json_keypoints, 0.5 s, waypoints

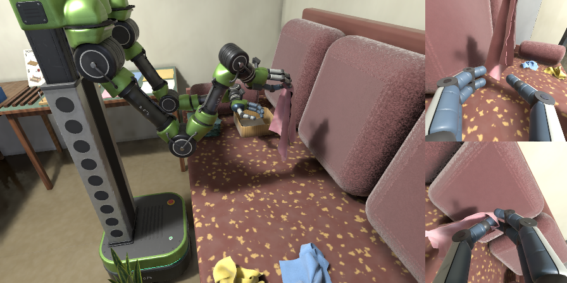R 683 -221 1121, 97 1 -26, 23 -53 82, 0, tips 0 -6 146, 12 5 148, -12 2 147. L 633 -51 914, 51 -85 -11, -86 -51 -1, 34, tips 0 26 146, 12 -25 147, -12 -25 146. Base. Camera 322 -1043 1454, 9 83 -55, 99 -14 -5
{"right": {"points": [567.0, -222.2, 1152.0, 680.5, -215.3, 1112.5, 685.1, -225.8, 1128.8], "thumb": [0.0, -6.0, 145.5], "index": [11.5, 4.8, 147.6], "middle": [-11.5, 1.7, 146.8]}, "left": {"points": [572.4, 51.5, 926.7, 610.1, -64.8, 913.4, 656.9, -37.0, 913.7], "thumb": [0.0, 26.2, 145.6], "index": [11.5, -25.4, 146.7], "middle": [-11.5, -25.3, 146.5]}, "base": [0.0, 0.0, 0.000]}

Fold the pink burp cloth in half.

{"right": {"points": [566.9, -222.2, 1152.1, 680.4, -215.3, 1112.5, 685.0, -225.9, 1128.9], "thumb": [0.0, 21.3, 128.3], "index": [11.5, -18.9, 134.7], "middle": [-11.5, -19.9, 134.5]}, "left": {"points": [572.4, 51.6, 926.7, 609.9, -64.9, 913.4, 657.0, -36.9, 913.7], "thumb": [0.0, 26.6, 145.8], "index": [11.5, -25.4, 146.8], "middle": [-11.5, -26.1, 146.5]}, "base": [0.1, 0.0, 0.000]}
